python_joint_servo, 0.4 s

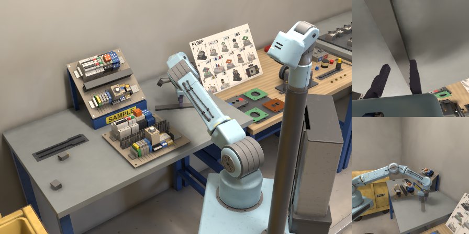R joints 47 66 -37 58 15 79 60, 377 -597 35, 0 0 -100, 29 -96 0, 45. Torso joints 529. Base. Camera 60 1122 1089, 16 -82 -55, -98 -18 -3
arm.servo_j([0.818, 1.153, -0.654, 1.005, 0.255, 1.380, 1.051])
arm.gripper.move(0.045)
torso.move(0.529)
base.move(0.000, 0.000, 0.000)

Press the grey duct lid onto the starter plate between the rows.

arm.servo_j([0.815, 1.184, -0.653, 1.005, 0.285, 1.334, 1.081])
